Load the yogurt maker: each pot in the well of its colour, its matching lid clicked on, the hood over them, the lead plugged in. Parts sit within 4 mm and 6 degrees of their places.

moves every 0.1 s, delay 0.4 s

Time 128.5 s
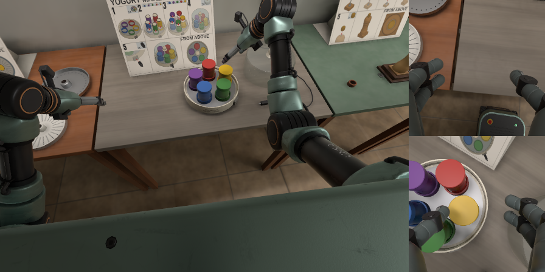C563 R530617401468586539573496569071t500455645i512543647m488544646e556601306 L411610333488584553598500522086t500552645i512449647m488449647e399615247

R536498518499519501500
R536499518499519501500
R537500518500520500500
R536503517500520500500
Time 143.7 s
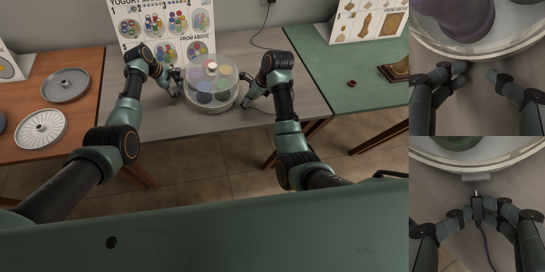C563 R543652367481598511551500586011t500487645i512514646m488514646e562618285 L473653388543587525496529405025t500521645i512480646m488480647e447598294

R491499504t500518492i500484494m500484494
R489499504t500520490i500483492m500483492
R488499505t500521489i500482492m500482492
R488500505
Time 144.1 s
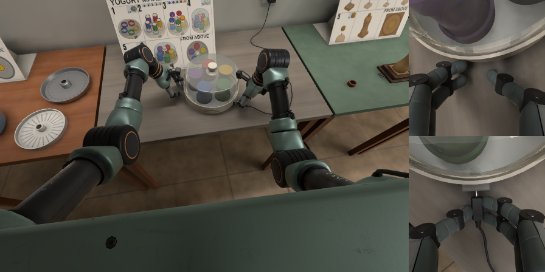C563 R541652369481598511551500586011t500487645i512514646m488514646e560617286 L473653389543587525496530405025t500521645i512480647m488480647e447598294

R489499504501500501500t500522489
Rt500523488 Li500498501
Rm500481492
hold
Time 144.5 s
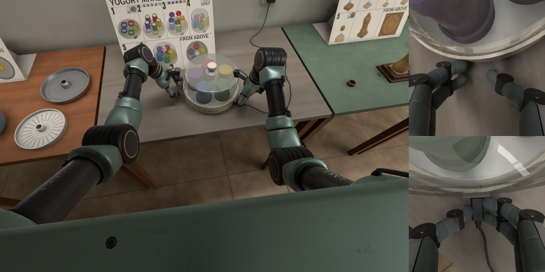C563 R539652371482598511551500586010t500487645i512514646m488514646e557617288 L473653389543587525496529405025t500521645i512479647m488480647e446598295

hold
R493499503
R496499501
R499499498 L502499499
R502499497
